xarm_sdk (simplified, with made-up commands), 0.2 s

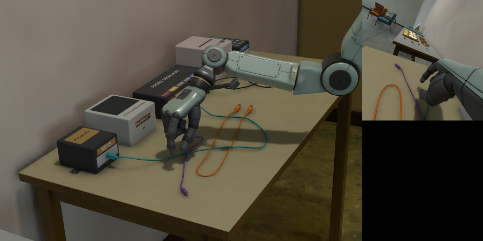R 692 6 52, 8 25 -97, 81 55 20, 0, tips 17 53 145, 27 94 150, 7 49 77, -13 45 71. Base. Camera 746 1461 805, -3 -91 -42, -100 6 -5
arm.set_servo_cartesian([692.0, 6.1, 52.3, 168.1, -9.2, 125.8])
arm.set_gripper_position(0)
arm.move_thumb(17.2, 52.9, 144.8)
arm.move_index(27.3, 93.7, 150.2)
arm.move_middle(6.9, 48.7, 77.0)
arm.move_ring(-13.4, 45.2, 70.6)
base.move(0.0, 0.0, 0.0)

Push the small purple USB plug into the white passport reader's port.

arm.set_servo_cartesian([693.2, 40.0, 51.9, 165.3, -16.4, 121.4])
arm.move_thumb(17.0, 52.9, 144.7)
arm.move_ring(-13.5, 45.0, 70.4)
base.move(-0.1, 0.0, 0.0)
